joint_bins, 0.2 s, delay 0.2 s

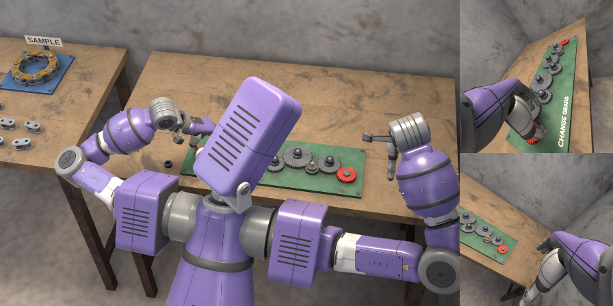R joints 84 102 8 118 111 -102 30, 320 -364 307, 0 0 -100, 100 0 0, 96, tips 15 -12 123, 21 106 124, 4 106 125, -13 107 122. L joints 90 66 -39 133 83 -77 16, 435 167 82, 1 -1 -100, -71 70 -1, 42, tips 15 -18 124, 24 -75 126, 6 -75 126, -10 -40 66. Torso joints 299. Base. Camera -677 -317 1390, 63 23 -74, 28 -96 -6

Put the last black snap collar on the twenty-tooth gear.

128 128 128 128 128 128 128 255 128 128 128 128 128 128 128 128 128 128 128 128 108 174 128 130 135 167 127 111 128 128 128 128 128 128 128 128 128 128 128 128 128 128 128 128
